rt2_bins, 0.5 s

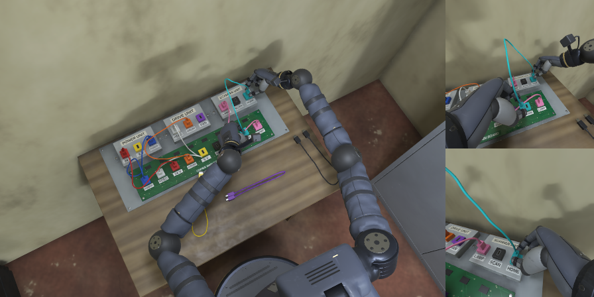R 758 -259 69, 1 58 -81, 100 1 2, 3, tips 18 34 124, 16 59 125, 7 45 63, -10 43 56, -22 41 51. L 591 -135 146, 1 -56 -83, -100 0 -1, 3, tips 15 -34 124, 16 -59 125, 7 -45 63, -10 -43 56, -22 -42 51. Base. Camera 152 223 1489, 30 -19 -94, -47 -88 3

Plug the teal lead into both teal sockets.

0 129 128 130 128 128 128 255 126 115 136 125 140 137 128 128 128 128 128 128 128 128 128 128 128 128 128 128 128 255 128 128 128 128 128 128 128 128 128 128 128 128 128 128 128 128 128 128
